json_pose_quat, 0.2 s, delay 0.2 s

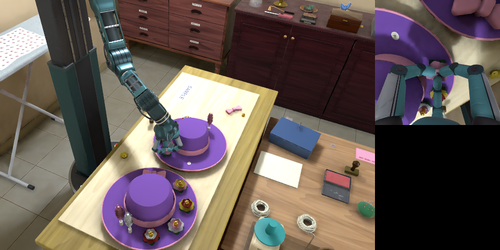R 527 -248 55, 0 0 -100, -99 -14 0, 12, tips 0 -14 136, 13 7 137, -12 7 137. Base. Camera 931 -1026 1001, -28 68 -68, 90 42 5
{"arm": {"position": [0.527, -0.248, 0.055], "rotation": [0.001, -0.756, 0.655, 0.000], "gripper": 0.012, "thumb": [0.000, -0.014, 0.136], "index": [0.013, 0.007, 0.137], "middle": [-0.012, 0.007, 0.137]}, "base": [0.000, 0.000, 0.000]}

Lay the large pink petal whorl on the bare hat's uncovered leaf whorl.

{"arm": {"position": [0.527, -0.248, 0.046], "rotation": [0.001, -0.756, 0.655, -0.001], "gripper": 0.000, "thumb": [0.000, -0.009, 0.133], "index": [0.006, 0.003, 0.132], "middle": [-0.005, 0.003, 0.132]}}
